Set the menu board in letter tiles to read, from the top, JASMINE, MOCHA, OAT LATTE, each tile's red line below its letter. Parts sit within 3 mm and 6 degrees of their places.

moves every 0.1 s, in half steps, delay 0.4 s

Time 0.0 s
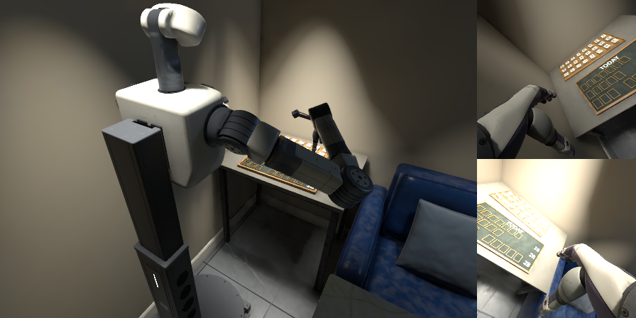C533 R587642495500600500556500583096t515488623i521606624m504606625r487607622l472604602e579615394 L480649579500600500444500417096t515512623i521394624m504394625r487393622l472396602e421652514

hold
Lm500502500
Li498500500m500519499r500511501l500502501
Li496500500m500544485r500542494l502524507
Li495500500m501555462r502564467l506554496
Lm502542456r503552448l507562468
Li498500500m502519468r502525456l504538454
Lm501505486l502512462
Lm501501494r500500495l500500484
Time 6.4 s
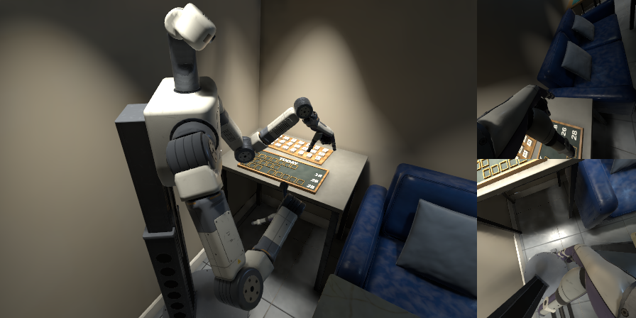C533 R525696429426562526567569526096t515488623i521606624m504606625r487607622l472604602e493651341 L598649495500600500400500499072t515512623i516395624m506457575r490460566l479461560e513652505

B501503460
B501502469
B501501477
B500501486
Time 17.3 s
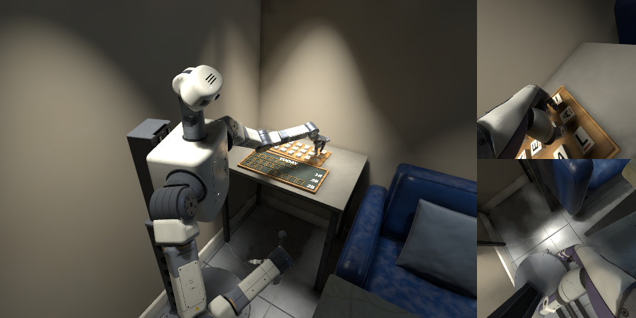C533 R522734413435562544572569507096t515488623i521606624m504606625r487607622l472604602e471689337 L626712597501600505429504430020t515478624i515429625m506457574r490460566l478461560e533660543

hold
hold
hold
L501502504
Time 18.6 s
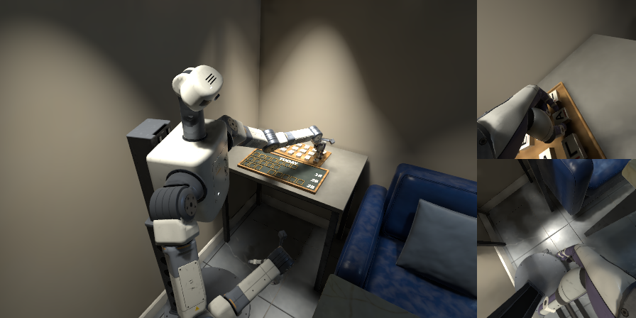C533 R522734413435562544572569507096t515488623i521606624m504606625r487607622l472604602e471689337 L627718598501600502438503422014t515474624i515434625m506457574r490460566l478461560e538658540

L500478500500512500500t502487496i502513496m500500497r500500497l501500497
L497458500500522500500t501486496i502514496m500500497r500500497l501500497
L483454491500532500500m500500497r500500497
L465468481500538500500m500500497r500500497l500500498
L444480465500542500500m500500497r500500497l500500498
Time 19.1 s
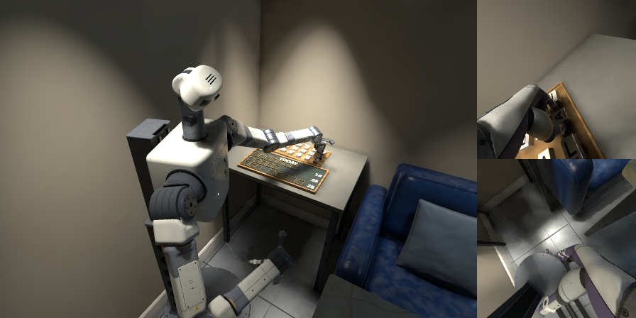C533 R522734413435562544572569507096t515488623i521606624m504606625r487607622l472604602e471689337 L627718598501600502437502422012t515473624i515435625m506457572r490460564l479461558e537659540

L429484455499542501500
L415488446499542501500m500500497r500499497l500499498
L410490445497542500500
L405494442497542500500m500500497l500499498
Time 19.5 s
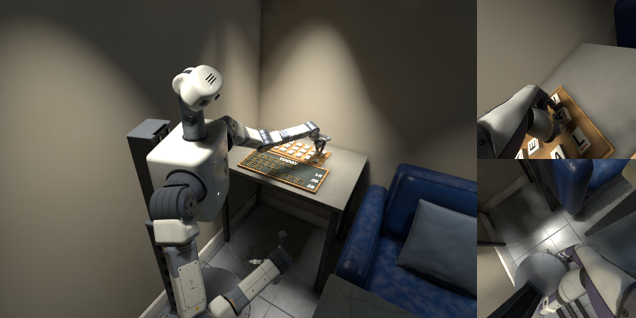C533 R522734413435562544572569507096t515488623i521606624m504606625r487607622l472604602e471689337 L623710595502600502421503439012t515473624i515435625m507457568r490460561l479461555e524663547

L406496441497542500500
L406498441499542501500m500499498r500499499l500499499
L406498441499542501500
L405500442499542501500
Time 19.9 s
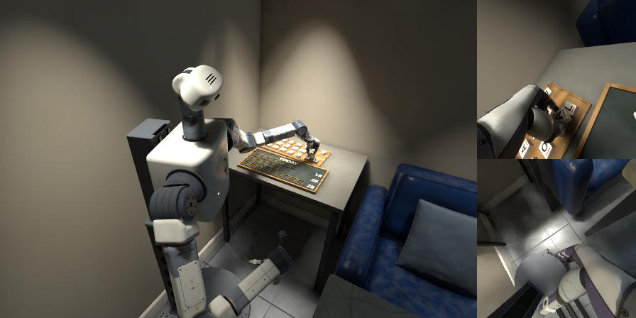C533 R522734413435562544572569508096t515488623i521606624m504606625r487607622l472604602e471689337 L606708584502600502407503464012t515473624i515435625m507456565r490460558l479460552e501668553

L406502443499542501500r499499499
L406504443497542500500
L408506442497542500500
L410508445499542501500
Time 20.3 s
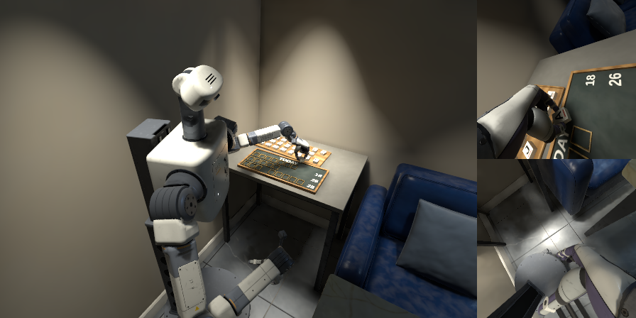C533 R522734413435562544572570507096t515488623i521606624m504606625r487607622l472604602e471689337 L588707572502600501400503493012t515472624i515435625m507456563r490459557l478459551e481670553

L419510451499540501500
L434516461499540501500
L452520471499540501500
L473524484499536501500
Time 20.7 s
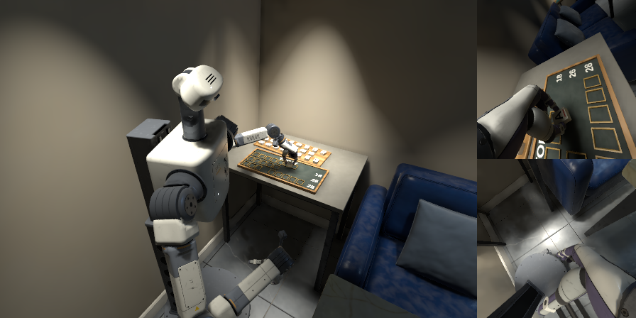C533 R522734413435562544572570507096t515488623i521606624m504606625r487607622l472604602e471689337 L571707562503600500402503518012t515472624i515435625m507456563r490458556l478459551e468671551

L489526494499526501500
L500518500499514501500
hold
hold
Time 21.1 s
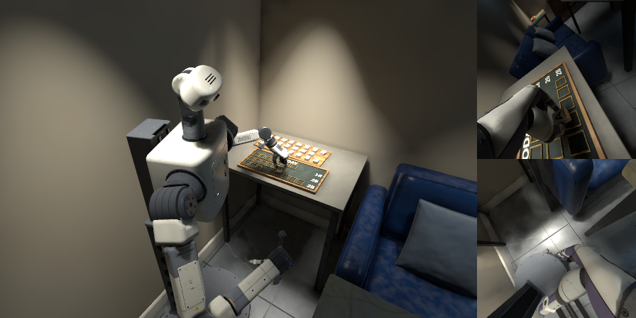C533 R522734413435562544572569507096t515488623i521606624m504606625r487607622l472604602e471689337 L557710553503600500412502548012t515472624i515435625m507456563r490458556l478459551e458669549

hold
hold
L500508500
L501516501499500499500t501490498i502510498r500499500
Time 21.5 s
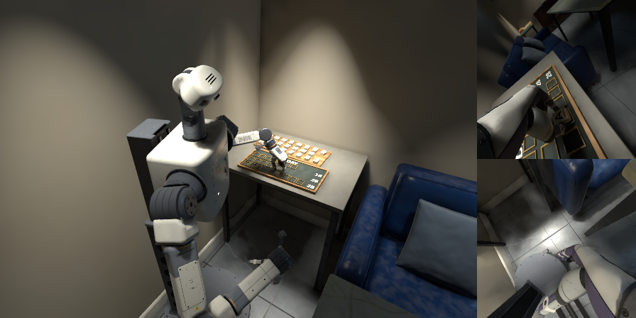C533 R522734413435562544572569507096t515488623i521606624m504606625r487607622l472604602e471689337 L557713552502600499417502556012t515472624i515435625m507456563r490458556l478459551e459669550

L501516501t500496499i500503499
L501510501t500501500i500499500r500501500
L500506500t500503500i500497500r500501500
L500500500500498500500t500504500i500497500
L500480500500488500500
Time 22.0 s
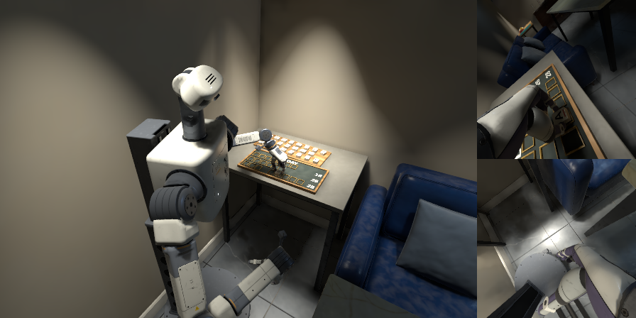C533 R522734413435562544572569507096t515488623i521606624m504606625r487607622l472604602e471689337 L557715552502600498417503556012t515473624i515434625m507456563r490458556l478459551e459669549

L501464501500476500500i500498500m500501503r500500502l500501501
L505462514500466500500i500498500m500500506l500501504
L514472528500462500500t500501500i500498500m500502507r500501506l500501503
L525482548500460500500m500500506r500501504l501501505
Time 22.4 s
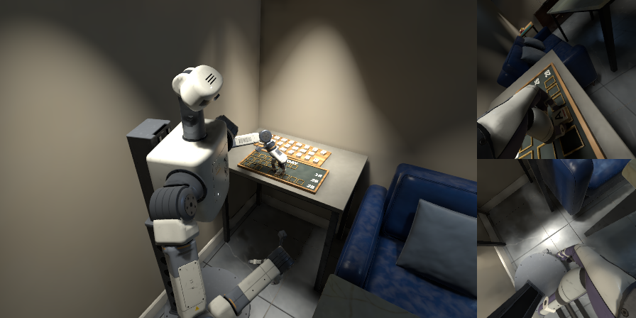C533 R522734413435562544572569507096t515488623i521606624m504606625r487607622l472604602e471689337 L557716553502600498416503555017t515476624i515431625m507456563r490459556l478459551e459670549

L536488563500458500500m500500505l501501504
L541492574501458501500m500500502r500500502l501501504
L543494578503458500500m500500502r500500502l500500502
L543494581501458499500m500500502r500500502l500500502
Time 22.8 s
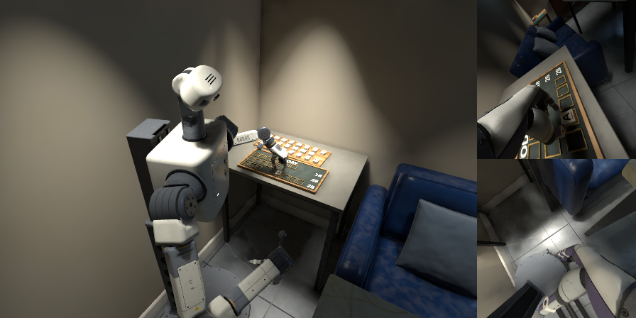C533 R522734413435562544572569508096t515488623i521606624m504606625r487607622l472604602e471689337 L558709555503600499407503537019t515477624i515429625m507456568r490459559l478460554e457670548

L543496581501458499500r500500502
L543498581500458500500r500500502
L543500581501458501500
L543500581503458500500r500500501
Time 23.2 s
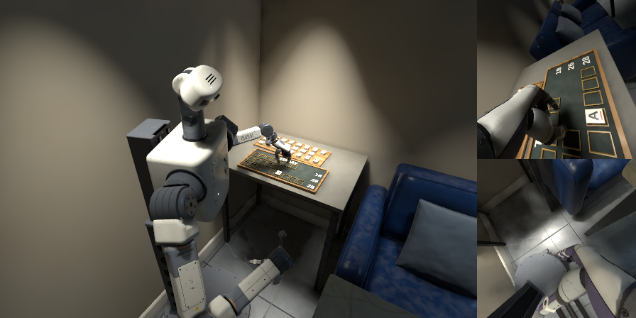C533 R522734413435562544572569507096t515488623i521606624m504606625r487607622l472604602e471689337 L565708569502600500400502509020t515478624i515428625m507457572r490460563l479461558e463670550

L543502581503458500500
L544504580501460499500
L544504580500460500500
L544506580501458501500
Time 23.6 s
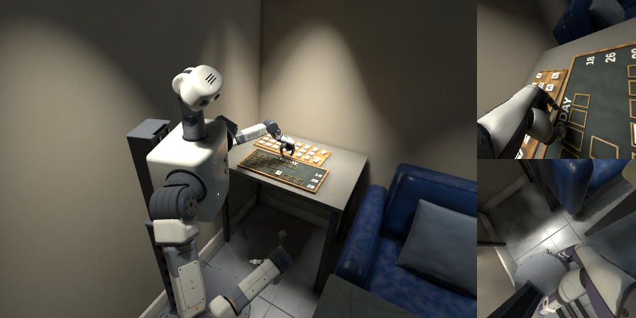C533 R522734413435562544572569507096t515488623i521606624m504606625r487607622l472604602e471689337 L575707588502600500403502476020t515478624i515428625m507457574r490460566l478461560e476670554

L543508581501458501500
L541510577503458500500
L537510570503458500500
L532514556503458500500
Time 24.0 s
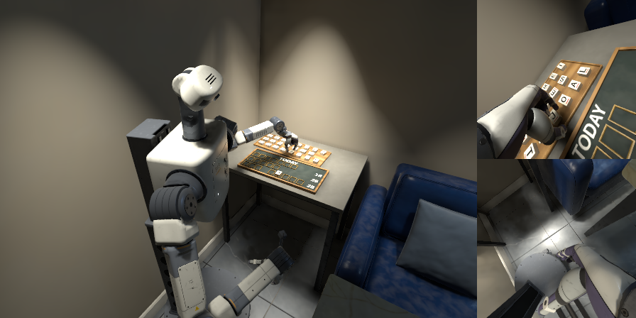C533 R522734413435562544572569507096t515488623i521606624m504606625r487607622l472604602e471689337 L583708604502600500414502449020t515478624i515428625m507457574r490460566l478461560e490667556

L523520541501458499500
L512526521501466499500
L506524509501474501500
L500516500501486501500
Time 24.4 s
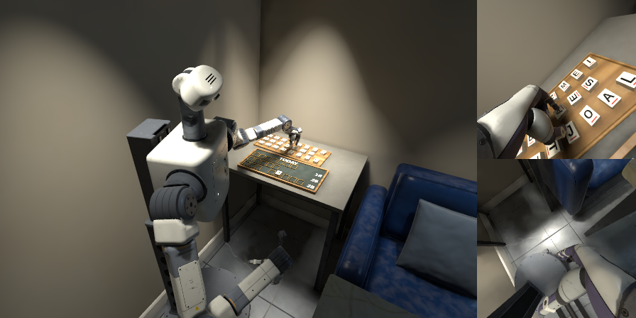C533 R522734413435562544572569507096t515488623i521606624m504606625r487607622l472604602e471689337 L590709618501600501429502429020t515478624i515428625m507457574r490460566l478461560e502663557

L500506500
hold
hold
hold
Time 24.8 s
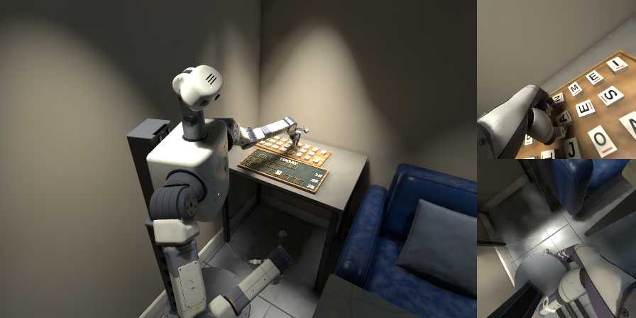C533 R522734413435562544572569507096t515488623i521606624m504606625r487607622l472604602e471689337 L593714624501600502450502413020t515478624i515428625m507457574r490460566l478461560e512662554

L500512500
L499522499t500496500i500505500
L499522499i500509500
L500514500i500504500
Lt500497500i500505500
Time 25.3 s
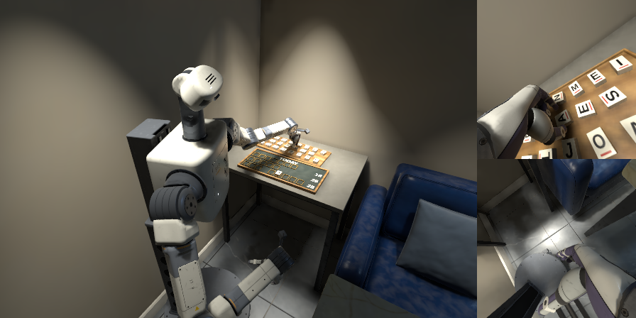C533 R522734413435562544572569507096t515488623i521606624m504606625r487607622l472604602e471689337 L593714624501600502451503413020t515478624i515428625m507457574r490460566l478461560e512662554

Lt501498500
Lt501493499i501508498m500500498r500500498l501500498
L499498501t501487497i502513496m500500497r500500497
L499478501500510500500i502513496m500500497l501500497
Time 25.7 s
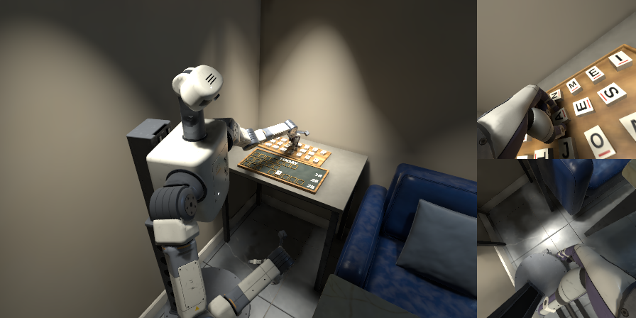C533 R522734413435562544572569507096t515488623i521606624m504606625r487607622l472604602e471689337 L593718624501600503451503413014t515475624i515434625m507457574r490460566l478461560e513663553

L497458500500522500500t501485496i502514496m500500497r500500497
L489454494500534500500i502513496m500500497r500500497l501500497
L476468490500540500500m500500497
L461482485499542499500m500500497r500500497l500500498
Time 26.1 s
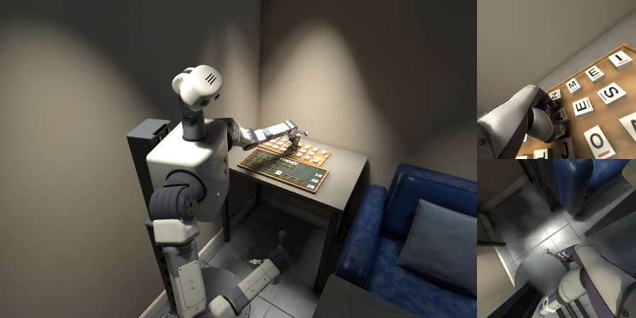C533 R522734413435562544572569507096t515488623i521606624m504606625r487607622l472604602e471689337 L593718624501600502450503413013t515474624i515436625m507457572r490460564l479461558e512663554

L449488482499542499500m500500497l500500498
L440490478499542501500
L437490475499542501500m500500497r500499498l500499498
L435492476500542500500
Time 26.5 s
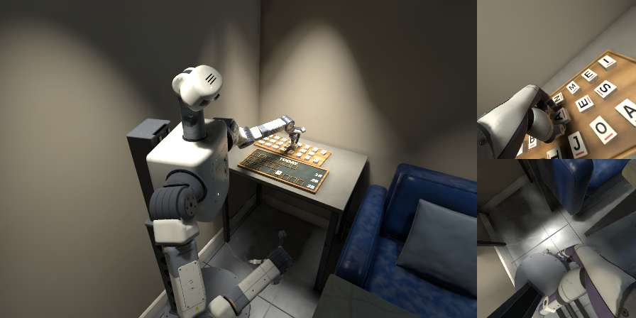C533 R522734413435562544572569508096t515488623i521606624m504606625r487607622l472604602e471689337 L590710622502600503431503428012t515473624i515436625m507457569r490460561l479461555e502662558

L435494476500542500500
L434496475500542500500m499499498r500499499l500499499
L434498475499542501500
L434500475499542501500
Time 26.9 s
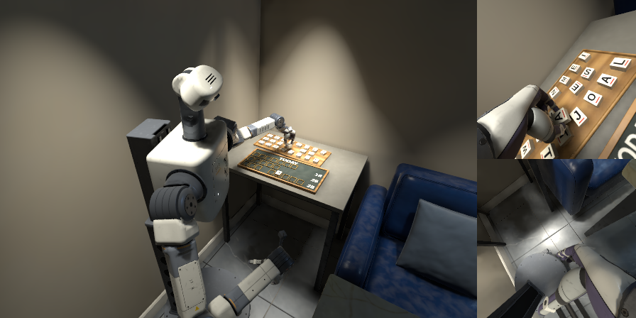C533 R522734413435562544572569507096t515488623i521606624m504606625r487607622l472604602e471689337 L578708618502600502413503450012t515473624i515436625m507457565r490460558l479460553e488664558

L435498476500542500500r499499499l500499499
L434502475499542499500
L435502476497542500500
L435504476499542501500
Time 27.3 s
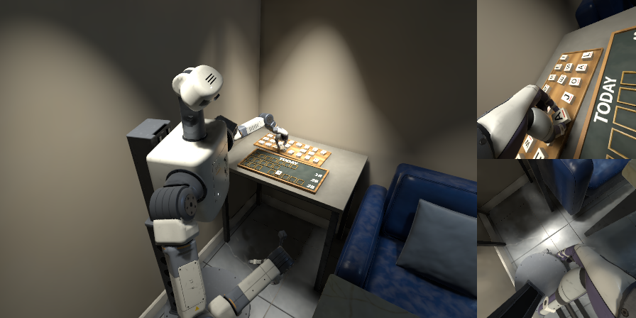C533 R522734413435562544572569507096t515488623i521606624m504606625r487607622l472604602e471689337 L565707613502600501403503478013t515473624i515436625m506456563r490459557l478459552e477665557

L435506476499542501500
L438506476499542501500
L444508479500542500500
L455514482500542500500
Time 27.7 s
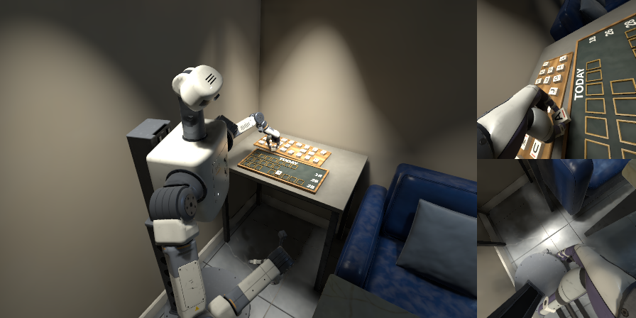C533 R522734413435562544572569507096t515488623i521606624m504606625r487607622l472604602e471689337 L552707607503600500400503507013t515473624i515436625m506456563r490458556l478458551e468666555

L465520487499540501500
L482522493499534501500
L493524498500526500500
L500516500500516500500
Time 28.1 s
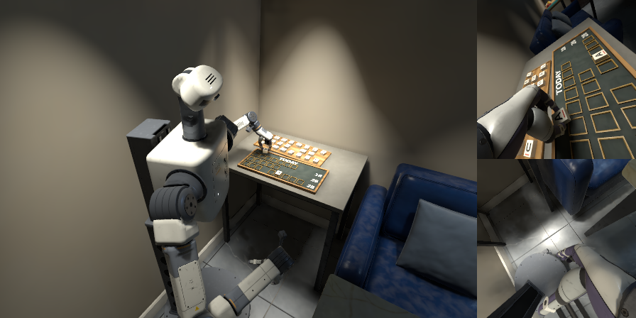C533 R522734413435562544572569507096t515488623i521606624m504606625r487607622l472604602e471689337 L540709603503600500406503535013t515473624i515436625m506456563r490458556l478458551e464665554

hold
hold
hold
hold
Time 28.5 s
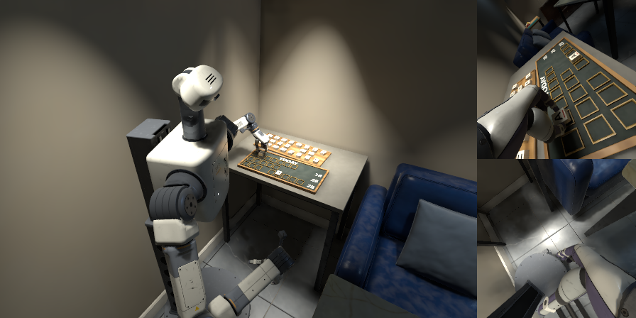C533 R522734413435562544572569507096t515488623i521606624m504606625r487607622l472604602e471689337 L536713601503600499415503553013t515473624i515436625m506456563r490458556l478458551e466664556

L501510501501498501500
L503516500t501489497i501510497r500499500
L503518500t500496499i500503499
L501512501t500501500i500499500r500501500
Lt500503500i500497500r500501500
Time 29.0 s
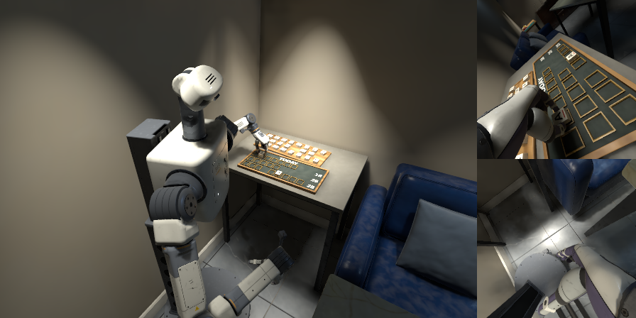C533 R522734413435562544572569507096t515488623i521606624m504606625r487607622l472604602e471689337 L536713601502600499417503556013t515473624i515436625m506456563r490458556l478458551e467664556

L500498500t500505500i500496500
L499482499503500497500
L501464499509502494500t500505500i500494500m500501503r500501502l500501501
L515458507511504492500t500504500i500494500m500501506r500502503l501503503
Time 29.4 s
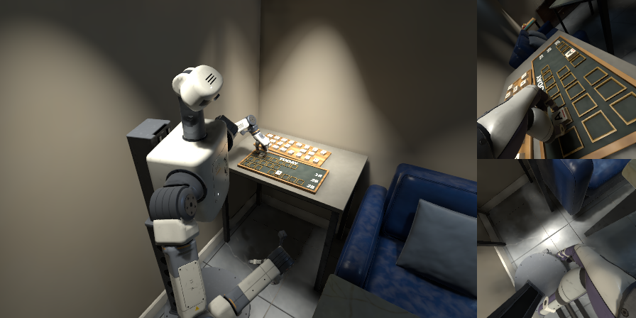C533 R522734413435562544572569507096t515488623i521606624m504606625r487607622l472604602e471689337 L537716602502600499417502555014t515474624i515434625m506456563r490458556l478458551e468664556

L535464516514506489500i500495500m500500507r500501506l500501504
L559476529516508488500i500497500m500500506l501501503
L576488538516506488500m500500505r500500503l500499504
L590496544514506489500m500500504r500500502l501501504
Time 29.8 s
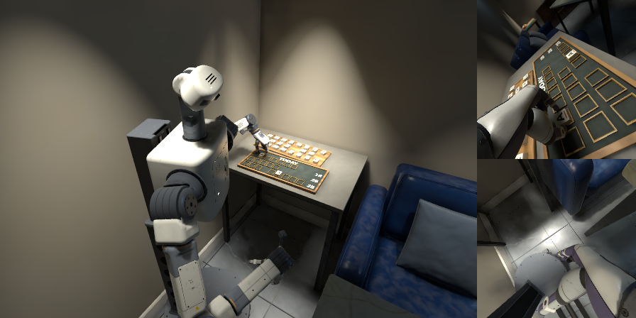C533 R522734413435562544572570507096t515488623i521606624m504606625r487607622l472604602e471689337 L537713602504600502417502556021t514479624i515430625m506456563r490459557l478458551e466664556

L595500547514506489500r500500502l501501504
L594504545516506488500r500500502
L584512541516506488500t501501500m500500501r500500502
L566522534516506488500r500500502
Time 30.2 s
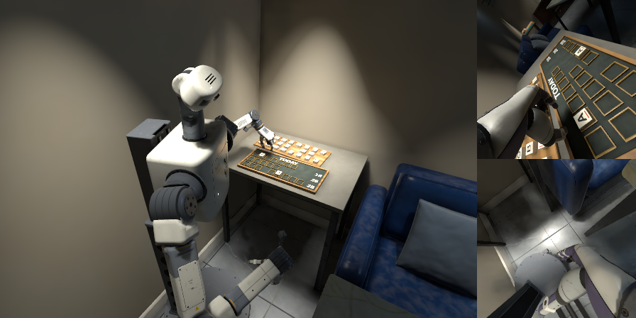C533 R522734413435562544572569507096t515488623i521606624m504606625r487607622l472604602e471689337 L550708608513598513420503560026t514482624i515424625m506457572r490460562l478460556e476661560

L548528523516506488500
L525532512514506489500
L510528504511504492500
L500518500
